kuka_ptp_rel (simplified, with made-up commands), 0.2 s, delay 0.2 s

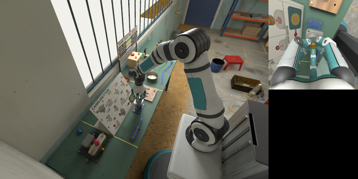R joints 28 27 115 0 38 -166, 481 -224 140, 0 0 -100, -74 67 0, 18, tips 0 -18 147, 17 -6 148, 10 13 148, -10 13 148, -15 -5 148. Torso joints 774. Base. Camera 234 391 935, 29 -62 -73, -91 -41 -1

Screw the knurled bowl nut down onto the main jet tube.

PTP_REL {A1 0.09, A2 -0.07, A3 0.12, A4 0.19, A5 -0.05, A6 22.64}
GRIP(0.4)
SET_thumb({thumb_x 0.0, thumb_y 3.0, thumb_z -1.5})
SET_index({index_x -3.8, index_y 1.3, index_z -2.5})
SET_middle({middle_x -2.7, middle_y -3.1, middle_z -2.4})
SET_ring({ring_x 2.3, ring_y -3.4, ring_z -2.5})
SET_little({little_x 3.8, little_y 1.5, little_z -2.9})
